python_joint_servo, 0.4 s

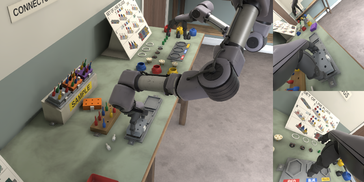R joints 0 -10 110 -11 -60 2, 514 -233 142, 23 0 -97, 97 -10 23, 96, tips 15 -12 123, 26 105 124, 5 106 125, -16 106 122, -40 102 103. L joints -17 56 92 94 -68 -86, 311 468 45, 0 0 -100, -26 97 0, 76, tips 14 -2 124, 25 -93 125, 5 -93 125, -12 -43 56, -28 -40 51. Torso joints 547. Base. Camera -176 1173 786, 47 -68 -56, -82 -57 0
right.servo_j([0.001, -0.179, 1.921, -0.198, -1.040, 0.040])
right.gripper.move(0.096)
right.move_thumb(0.015, -0.012, 0.123)
right.move_index(0.026, 0.105, 0.124)
right.move_middle(0.005, 0.106, 0.125)
right.move_ring(-0.016, 0.106, 0.122)
right.move_little(-0.040, 0.102, 0.103)
left.servo_j([-0.291, 0.979, 1.608, 1.644, -1.180, -1.505])
left.gripper.move(0.076)
left.move_thumb(0.014, -0.002, 0.124)
left.move_index(0.025, -0.093, 0.125)
left.move_middle(0.005, -0.093, 0.125)
left.move_ring(-0.012, -0.043, 0.056)
left.move_little(-0.028, -0.040, 0.051)
torso.move(0.547)
base.move(0.000, 0.000, 0.000)

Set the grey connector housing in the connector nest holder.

left.servo_j([-0.287, 0.972, 1.602, 1.639, -1.185, -1.510])
left.gripper.move(0.061)
left.move_thumb(0.018, -0.036, 0.121)
left.move_index(0.024, -0.076, 0.126)
left.move_middle(0.005, -0.077, 0.123)
left.move_little(-0.027, -0.039, 0.051)
